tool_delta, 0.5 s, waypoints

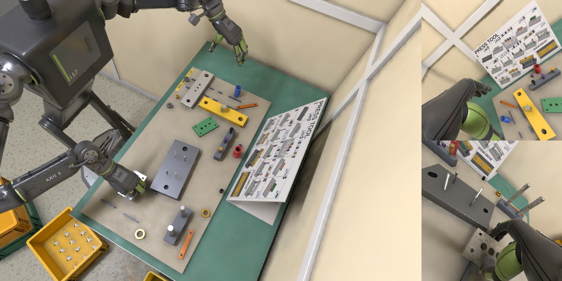R -220 924 295, -1 100 0, 90 1 -45, 51, tips 15 13 125, 24 79 125, 6 79 125, -10 43 56, -22 42 51. L 100 680 702, 0 100 0, -89 0 45, 96, tips 15 12 123, 21 -106 124, 4 -106 125, -13 -107 122, -28 -104 102. Base. Camera 972, 6 88 46, 100 -7 0

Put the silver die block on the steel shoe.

R511508460500500500485t504546485i498476495m500477493r500500500l501500500 L500500500500500500500 B500500500
